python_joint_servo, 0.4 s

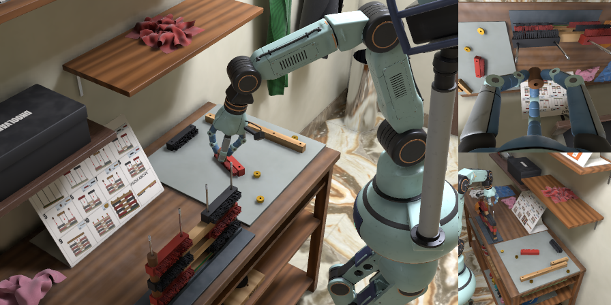R joints -19 8 97 -7 56 -10, 477 145 347, 22 1 -97, 83 53 20, 21, tips 0 -18 146, 17 10 146, -15 8 146. Torso joints 285. Base. Camera 287 1344 1289, 11 -78 -61, -99 -14 -1
arm.servo_j([-0.337, 0.132, 1.697, -0.127, 0.979, -0.170])
arm.gripper.move(0.021)
arm.move_thumb(0.000, -0.018, 0.146)
arm.move_index(0.017, 0.010, 0.146)
arm.move_middle(-0.015, 0.008, 0.146)
torso.move(0.285)
base.move(0.000, 0.000, 0.000)

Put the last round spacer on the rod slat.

arm.servo_j([-0.312, 0.096, 1.765, -0.120, 0.943, -0.194])
arm.gripper.move(0.006)
arm.move_thumb(0.000, -0.015, 0.145)
arm.move_index(0.013, 0.007, 0.144)
arm.move_middle(-0.011, 0.007, 0.145)
